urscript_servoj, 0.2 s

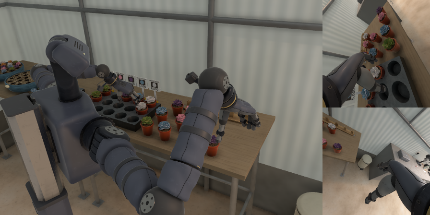R joints 62 101 -19 113 101 -92 20, 364 -450 389, 0 0 -100, 100 0 0, 96, tips 15 -12 123, 21 106 124, 4 106 125, -13 107 122, -28 104 102. L joints 99 91 -103 128 82 -48 -17, 442 331 143, 21 18 -96, -64 77 0, 83, tips 15 3 124, 24 -96 126, 6 -96 125, -10 -40 66, -22 -40 59. Torso joints 650. Base. Camera -200 -906 875, 50 72 -49, 80 -59 -6
servoj([1.0903, 1.7562, -0.3373, 1.9796, 1.7693, -1.6082, 0.3414]) # right
rq_move(0) # right
set_thumb([0.015, -0.012, 0.123]) # right
set_index([0.021, 0.106, 0.124]) # right
set_middle([0.004, 0.106, 0.125]) # right
set_ring([-0.013, 0.107, 0.122]) # right
set_little([-0.028, 0.104, 0.102]) # right
servoj([1.7362, 1.5866, -1.7900, 2.2268, 1.4384, -0.8389, -0.2947]) # left
rq_move(33) # left
set_thumb([0.015, 0.003, 0.124]) # left
set_index([0.024, -0.096, 0.126]) # left
set_middle([0.006, -0.096, 0.125]) # left
set_ring([-0.010, -0.040, 0.066]) # left
set_little([-0.022, -0.040, 0.059]) # left
set_torso([0.650])
set_base([0.000, 0.000, 0.0000])

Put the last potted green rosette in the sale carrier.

servoj([1.7070, 1.4516, -1.7728, 2.2651, 1.3446, -0.8324, -0.1425]) # left
rq_move(34) # left
set_thumb([0.015, 0.002, 0.124]) # left
set_middle([0.006, -0.097, 0.125]) # left
set_little([-0.021, -0.040, 0.059]) # left
set_base([0.000, 0.000, -0.0006])
